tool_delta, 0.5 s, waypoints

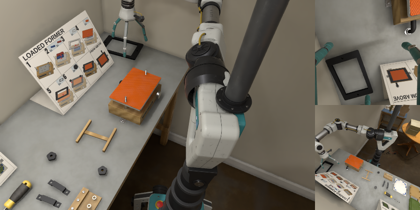R -82 803 1107, 1 100 -1, -91 0 -42, 175, tips 0 -100 198, 87 50 198, -87 50 198. Base. Camera 930, 7 75 66, 100 -9 0

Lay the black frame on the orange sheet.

R391479562500498576500t500501500i501501499m499500500 B500500500
